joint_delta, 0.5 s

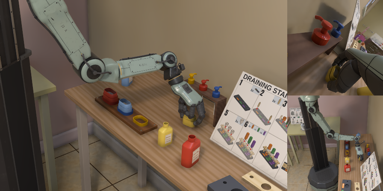R joints -55 20 68 -36 -77 75, 499 408 34, 0 0 -100, 97 -26 0, 53, tips 19 18 149, 31 90 150, 8 91 150, -13 48 79. Torso joints 766. Base. Camera 962 -1043 983, -37 79 -49, 90 43 2

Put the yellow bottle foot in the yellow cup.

R499494525502484490483t502522497i499490499m499489497r500500494
